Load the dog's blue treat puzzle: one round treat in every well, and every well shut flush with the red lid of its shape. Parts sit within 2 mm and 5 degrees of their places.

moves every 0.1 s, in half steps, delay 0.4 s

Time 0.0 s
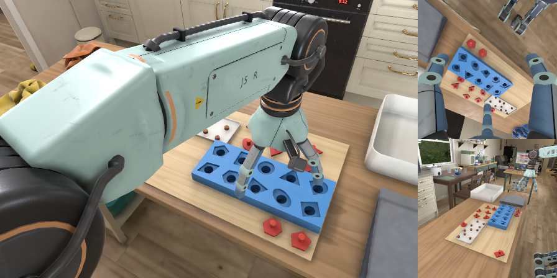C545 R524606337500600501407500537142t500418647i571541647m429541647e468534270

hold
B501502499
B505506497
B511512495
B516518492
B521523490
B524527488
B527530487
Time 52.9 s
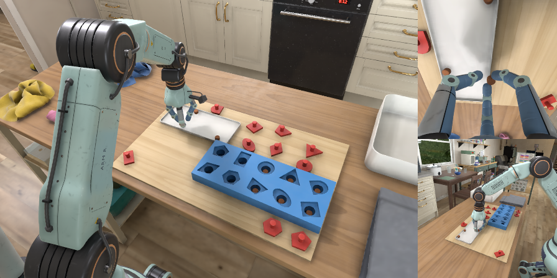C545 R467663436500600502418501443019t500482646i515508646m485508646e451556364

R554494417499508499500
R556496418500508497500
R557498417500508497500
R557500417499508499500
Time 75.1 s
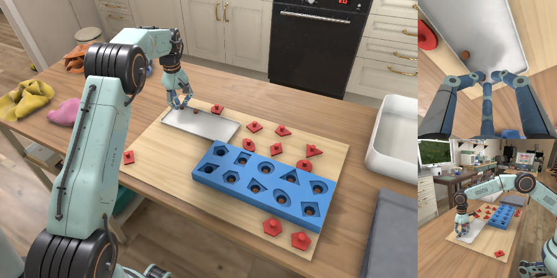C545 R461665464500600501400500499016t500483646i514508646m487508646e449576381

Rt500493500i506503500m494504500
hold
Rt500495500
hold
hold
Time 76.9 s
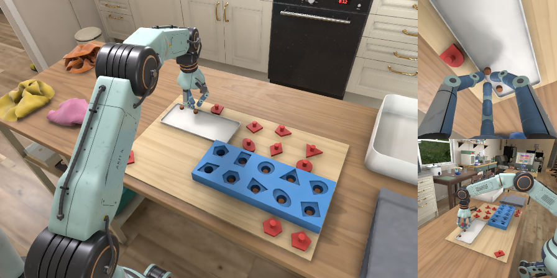C545 R475665461499600501400499499009t500487645i511507644m490506644e455576380

R500526500t500495502i506504503
R500526500
R499518499
R490510495
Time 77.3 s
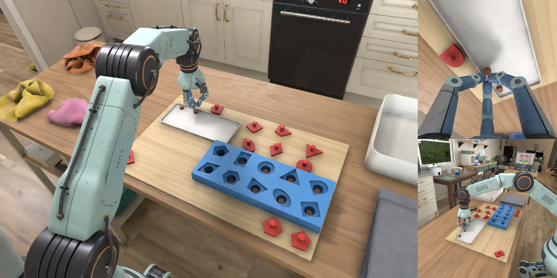C545 R475665461500600501400500499008t500487645i510506644m490506644e455576380

R482502492
R476498492
R475500490
R481500493
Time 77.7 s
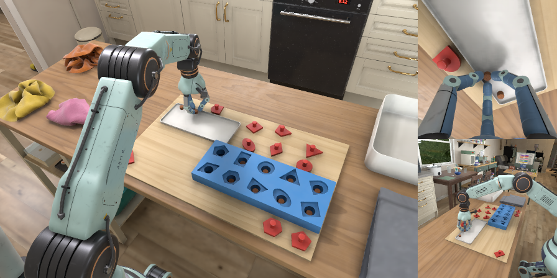C545 R474670461500600501400500499016t500483647i514508646m486508646e455578381

R489498497
R497488497
R503478500
R514478504
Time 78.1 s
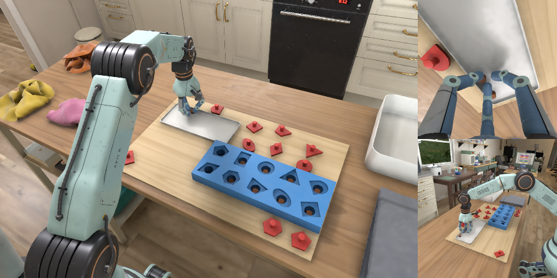C545 R469670459500600501400500499017t500483647i514508646m486508646e453575379

R522486504
R518490502
R507492502
hold
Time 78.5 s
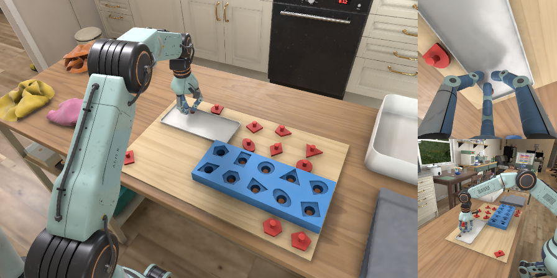C545 R469667459500600501400500499017t500483647i514508646m486508646e453573378

hold
hold
Rt500494500i506503500m494503500
hold
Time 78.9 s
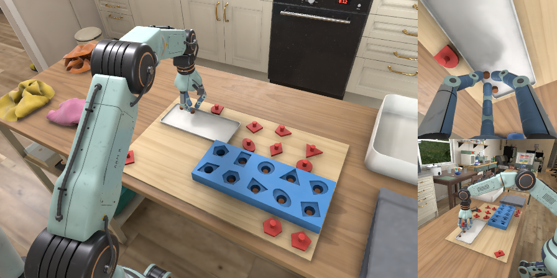C545 R472665459500600501400500499017t500483647i514508646m486508646e454573378

Rt500495500
hold
hold
hold
R500500500500514500500
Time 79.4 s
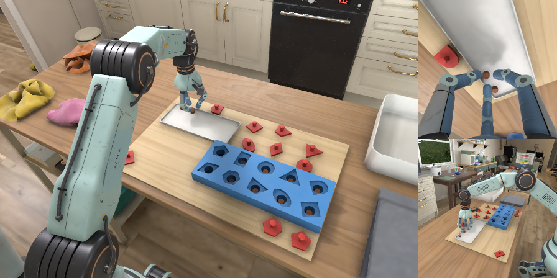C545 R472665459500600501400500499027t500478647i519511646m482511646e454573378

R500500500500528500500
R497500500500544500500
R497500500500558500500
R499500501500568500500
R499500501499574501500
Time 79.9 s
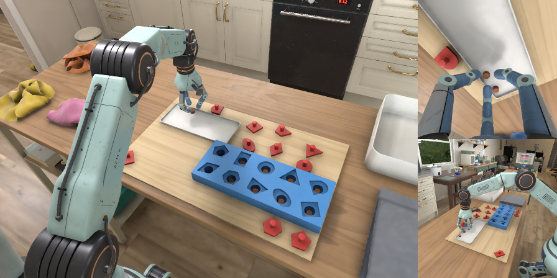C545 R472665459500600501400500506030t500477647i520511646m481511646e454573378

R497500500499578501500
R497500500500578500500
R499500501500578500500
R499500501500578500500
